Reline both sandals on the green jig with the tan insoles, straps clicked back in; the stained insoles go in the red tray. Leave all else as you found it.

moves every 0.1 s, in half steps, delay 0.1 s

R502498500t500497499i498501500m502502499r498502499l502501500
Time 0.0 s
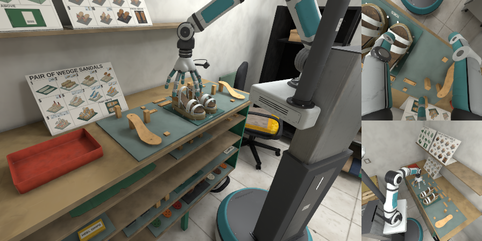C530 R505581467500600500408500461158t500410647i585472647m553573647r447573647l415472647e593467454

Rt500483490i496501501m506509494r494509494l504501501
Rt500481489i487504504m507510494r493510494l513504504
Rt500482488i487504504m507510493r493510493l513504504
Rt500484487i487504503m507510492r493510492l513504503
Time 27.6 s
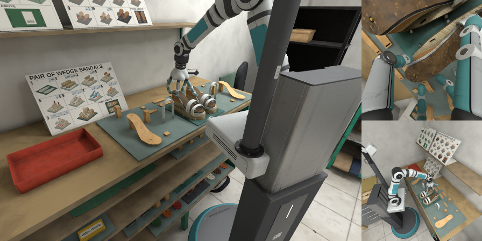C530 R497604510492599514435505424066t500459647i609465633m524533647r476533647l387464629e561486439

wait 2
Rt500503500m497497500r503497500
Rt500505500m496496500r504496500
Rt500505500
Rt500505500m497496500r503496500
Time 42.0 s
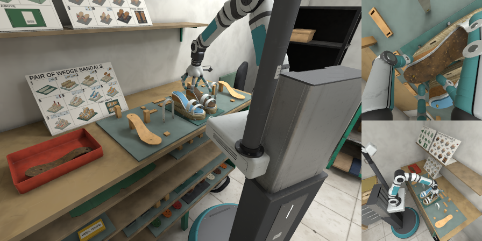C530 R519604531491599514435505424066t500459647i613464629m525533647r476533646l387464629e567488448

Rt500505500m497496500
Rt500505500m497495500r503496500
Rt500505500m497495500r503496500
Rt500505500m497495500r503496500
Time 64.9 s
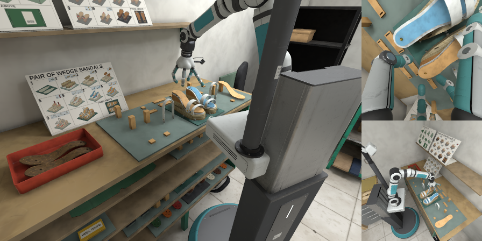C530 R509589521493599512433504426066t500459646i611464631m524534647r476533647l387464629e569484439

R582492566502500500500
R581496564
R579498565
R579502565
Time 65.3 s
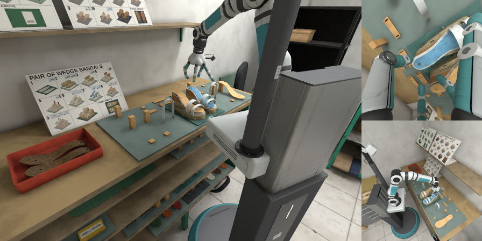C530 R526587536493599512433504426066t500459646i611464631m524534647r476533647l387464629e572485445

R581504564502500500500
R581506564
R579508565
R579510565
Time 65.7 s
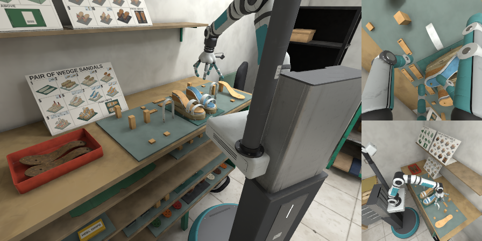C530 R541588549492599513433505425066t500459646i611464631m524534647r476533647l387464629e574488451

R579514565502500502500
R579516565
R577518563
R577522563
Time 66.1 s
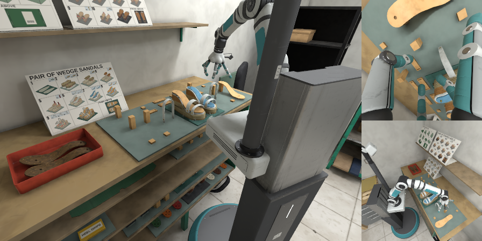C530 R558592564491599513433504425066t500459646i611464631m524534647r476533647l387464629e579493462

R577524563502498500500
R577526561
R567526553
R550520540
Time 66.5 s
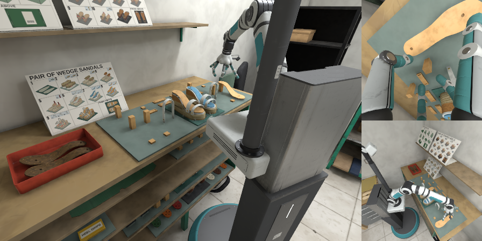C530 R574597578491599513434504425066t500459646i611464631m524534647r476533647l387464629e584502473

R530512524
R514504507
hold
hold
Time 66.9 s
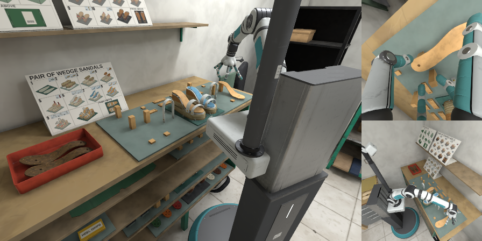C530 R581601585491599513434504425066t500459646i611464631m524534647r476533647l387464629e587508479

hold
hold
R500498498
R498498498
hold
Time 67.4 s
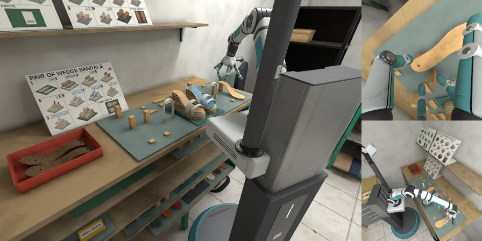C530 R581601585492599514434505425066t500459646i611464631m524534647r476533647l387464629e587508479

hold
R500498498
hold
R499502496
R499522496
R499542494500500502500
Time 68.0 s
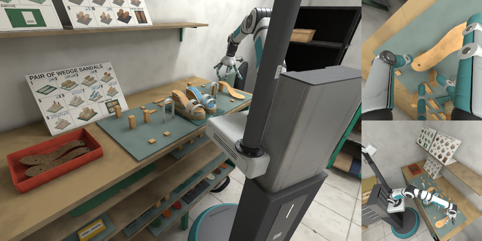C530 R581602585492599514434505425066t500459646i611464631m524534647r476533647l387464629e586508479

R499548496
R501542496502498500500
R501528496502498500500
R499514496
